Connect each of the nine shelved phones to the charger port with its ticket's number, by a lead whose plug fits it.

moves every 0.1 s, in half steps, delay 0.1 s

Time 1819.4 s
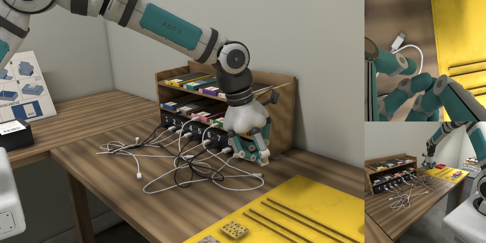C520 R537596442523597499463508408031t500471633i480507593m517524633r511502626l507493626e432491422

R496502503r500483483l510513483
R492516523503500499500r499483483l509513483
R484532546507498499500r499483483l509514483
R481538558510498499500r498484483l509514483
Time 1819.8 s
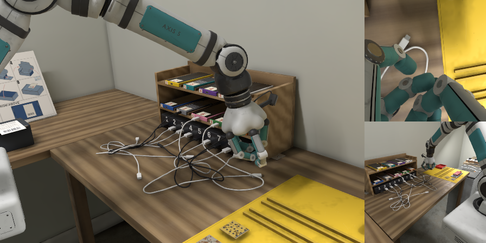C520 R535599447523597502463510408033t500470633i480507593m517524633r513501621l510491622e433492424

R481534554510500499500r498484483l508514483
R488522530r498484483l508514483
R495506509r497484483l508515483
R498498499r497484483l507515483
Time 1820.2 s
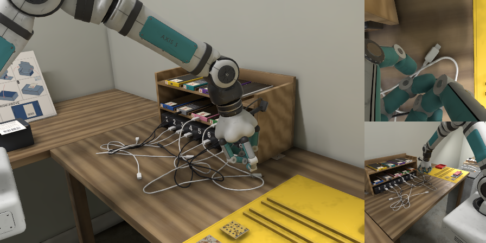C520 R533605455523597506463514408033t500470633i480507593m517524633r515500618l511491619e433493426

hold
Rr497484483l507515483
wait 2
R501498498r497484483
hold
Rl507514483
hold
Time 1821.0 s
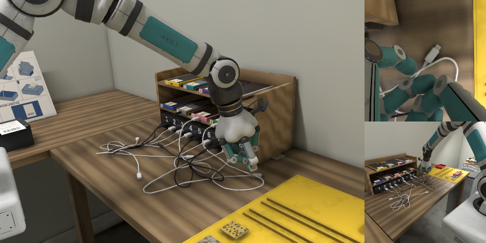C520 R533605455523597506463514408034t500470633i480507592m517524633r515500617l511491617e433493426

hold
Rr497487488l505512488
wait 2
Rm496494502
hold
Rm493489493
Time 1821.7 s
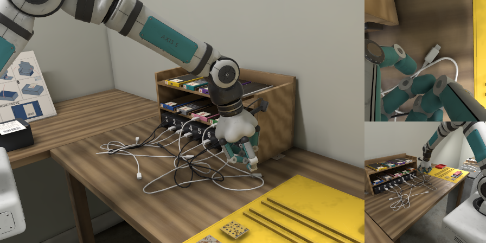C520 R533605455523597506463514408032t500470633i480507592m516522634r515500617l511491617e433493426

Rm492489492
Rm492490491
Rm493490490r497488487
Rm493490490l505512488
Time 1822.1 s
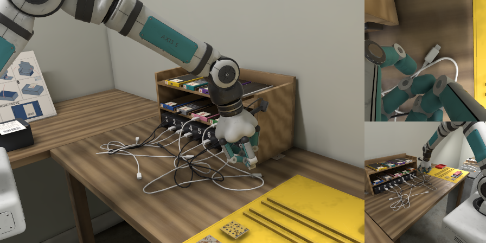C520 R533605455523597506463514408025t500470633i480507591m511513630r515500616l511490616e433493426

Rm492491490l505512488
Rm492491490l505512488
Rm492491490l505512488
Rr497488488
Rm492491490
Rm496496496r499495495l503505495
R506502497500492500500
R515508497500484500500
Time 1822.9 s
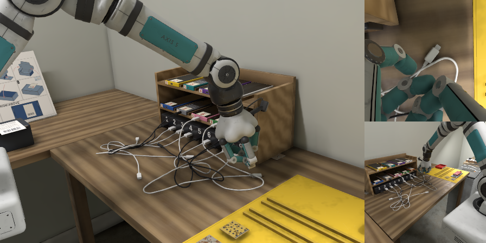C520 R533605455523597506466514407023t500470633i480507591m510511630r515500615l511490616e434493426

R525516496502476501500m496496496l502505495
R530522496502470501500
R532524495500468500500
R528522495500470500500
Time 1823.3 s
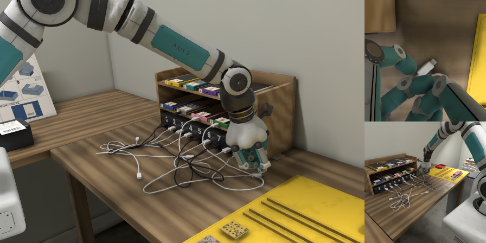C520 R539609454521597511483514403023t500470633i480507591m509511630r514500615l510490616e438497426

R518520496500480500500
R508518498501490498500
R501514498
R496512500500502500500
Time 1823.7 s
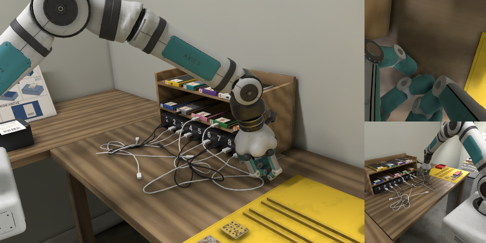C520 R543614454519597513496514401023t500470633i480507591m509511630r514500615l510490616e444503425

R490506501500510500500
R486500504500518500500
R482496504500524500500
R479498504500528500500
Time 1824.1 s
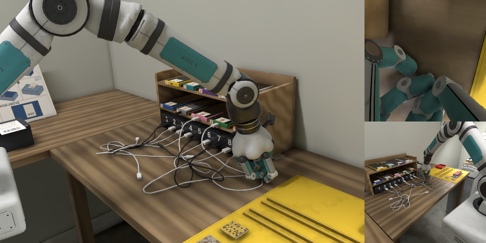C520 R541615454520597511486514402023t500470633i480507591m509511630r514500615l510490616e443502426

R482498504500528500500
R485498503500526500500
R487500502500516500500
R495500502500508500500
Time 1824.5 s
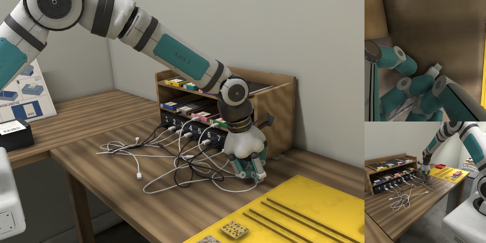C520 R537615455522597507467514407023t500470633i480507591m509511630r514500615l510490616e440500427

R498498499
hold
hold
R498498499503500499500
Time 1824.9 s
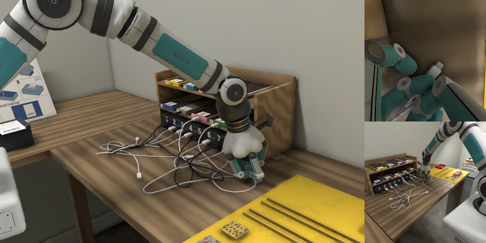C520 R537615455522597507465514407023t500470633i480507591m509511630r514500615l510490616e440499427

R498496499505500498500
R499496497504500500500
hold
hold
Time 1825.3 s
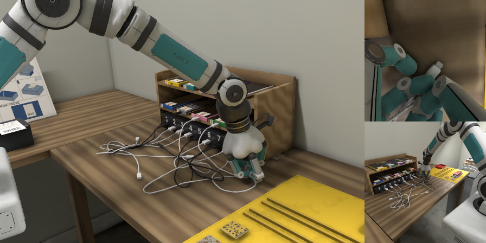C520 R537615455522597509465517408023t500470633i480507591m509511630r514500615l510490616e440499427

hold
Rt500507500
Rt500503504
Rt500503503
Rt500509496
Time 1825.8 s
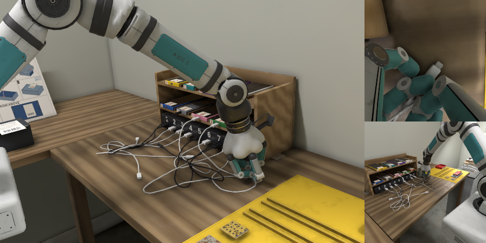C520 R537615455522597509465517408020t500474635i480507591m509511630r514500615l510490616e440499427

Rt500510496
Rt500510496
Rt500509495
Rt500509495
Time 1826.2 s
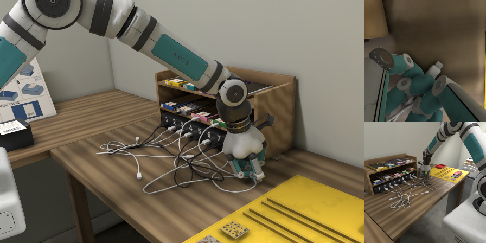C520 R537615455522597509465517408014t500485631i480507591m509511630r514500615l510490616e440499427

Rt500509495
Rt500509495
Rt500509494l502505495
Rt500509494m496496496
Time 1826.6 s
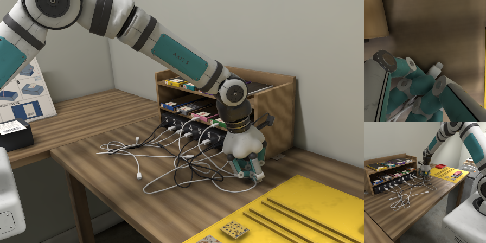C520 R537615455522597509465517408012t500487631i480507590m509512631r514501615l510490616e440499427

Rt500509495l502505495
R498500499
R498502499t500509494m498497497r499494495
Rt500509494
R497504496
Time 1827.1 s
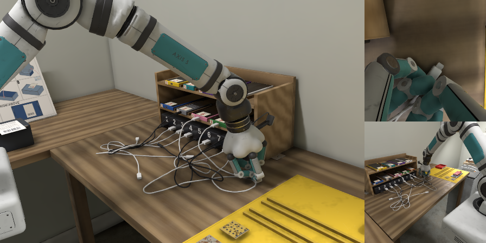C520 R537615456522597509465517408012t500490632i480507590m510513631r514501615l510490616e440499427

hold
Rm497495496
R498502499
R498498499
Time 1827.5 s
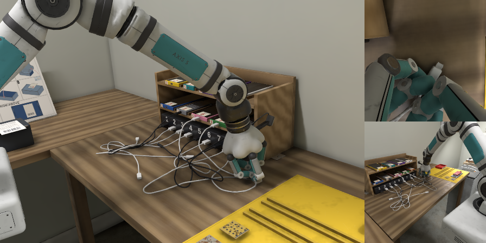C520 R537615455523597509465517408011t500490632i480507590m510514631r514501615l510490616e440499427

R494496499
R489490499
R489484499
R492478498
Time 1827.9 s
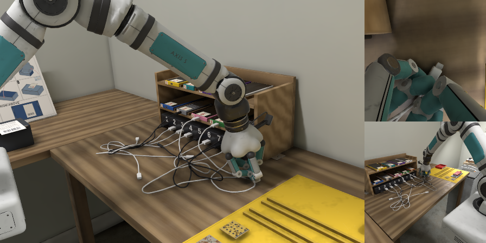C520 R535613455522597509465517408011t500491632i480507590m510514632r514501615l510490616e438497426

R496480500
R498482499
R498490499
hold
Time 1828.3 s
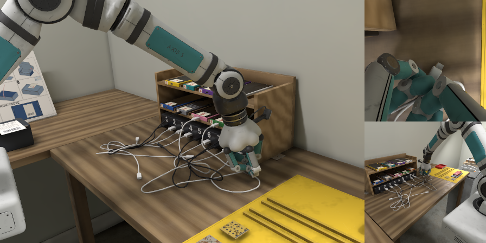C520 R535610455522597509465517408011t500491632i480507590m510514632r514501615l510491616e437496426

Rm497496497l502505495
hold
hold
hold
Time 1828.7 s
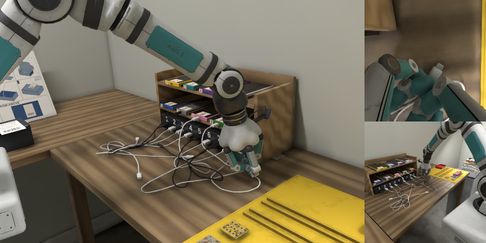C520 R535610455522597509465517408011t500491632i480507590m510514632r514501615l510491616e437496426

R507498495500506500500t500507494
R517498491498516499500
R526498487497524501500
R532498484497530501500t500508494
